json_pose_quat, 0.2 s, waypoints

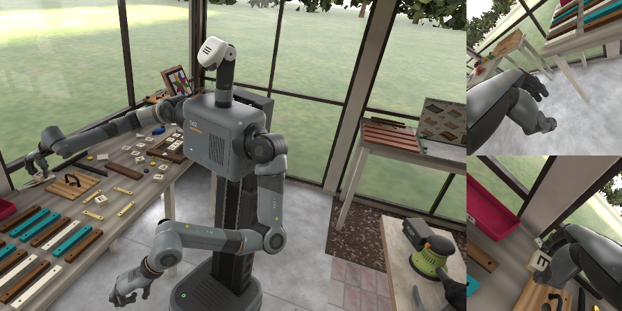R 497 -619 981, 0 -1 -100, 41 -91 1, 35, tips 17 21 124, 26 72 125, 6 72 125, -13 42 57. L 550 121 935, 0 0 -100, -81 59 0, 45, tips 17 -16 124, 26 -77 125, 6 -78 125, -13 -40 67. Base. Camera 811 630 1744, -69 -51 -51, -63 77 8
{"right": {"position": [0.497, -0.619, 0.981], "rotation": [0.005, 0.977, 0.212, 0.000], "gripper": 0.035, "thumb": [0.017, 0.021, 0.124], "index": [0.026, 0.072, 0.125], "middle": [0.006, 0.072, 0.125], "ring": [-0.013, 0.042, 0.057]}, "left": {"position": [0.550, 0.121, 0.935], "rotation": [0.000, -0.454, 0.891, 0.002], "gripper": 0.045, "thumb": [0.017, -0.016, 0.124], "index": [0.026, -0.077, 0.125], "middle": [0.006, -0.078, 0.125], "ring": [-0.013, -0.040, 0.067]}, "base": [0.000, 0.000, 0.000]}

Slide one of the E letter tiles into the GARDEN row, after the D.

{"right": {"rotation": [0.008, 0.978, 0.209, 0.001], "gripper": 0.020, "thumb": [0.018, 0.040, 0.119], "index": [0.025, 0.061, 0.123], "middle": [0.006, 0.062, 0.122]}, "left": {"middle": [0.006, -0.077, 0.125]}, "base": [0.000, 0.000, -0.063]}
